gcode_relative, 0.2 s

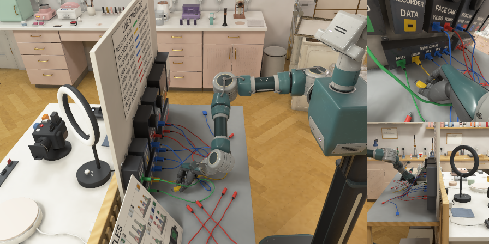R 586 27 45, 38 19 -90, 51 -86 4, 8, tips 26 35 126, 20 61 127, 0 55 124, -9 33 67, -20 34 60. Base. Camera 576 896 972, 0 -81 -58, -100 3 -3

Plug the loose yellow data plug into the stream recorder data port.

G91 G1 X-1.1 Y-1.2 Z2.5 A-0.4 B-0.3 C-2.9 S0.0
M100 (thumb) -3.0 5.4 -3.3
